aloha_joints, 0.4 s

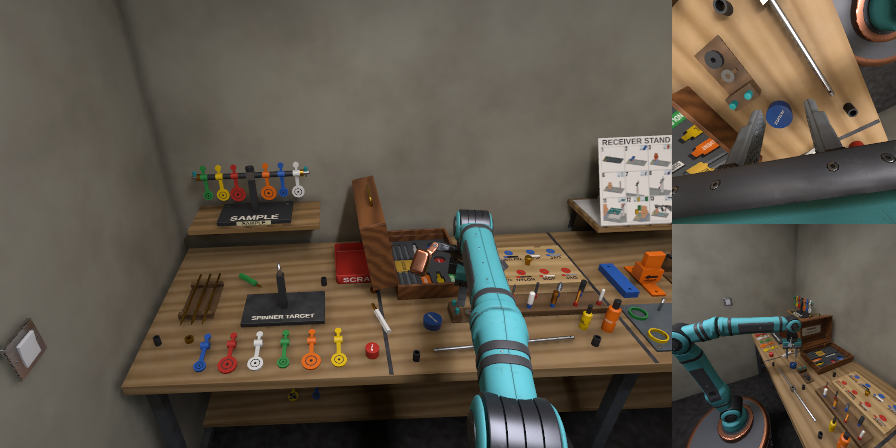R joints 40 -16 109 0 87 -80, 388 -277 156, 0 0 -100, -64 77 0, 44. Base. Camera -215 454 939, 74 -42 -52, -51 -86 -4
[0.704, -0.284, 1.907, 0.003, 1.517, -1.397, 0.40, 0.000, 0.000, 0.000]

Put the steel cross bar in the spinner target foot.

[0.906, -0.290, 2.019, 0.001, 1.413, -1.877, 0.40, 0.000, 0.000, 0.000]
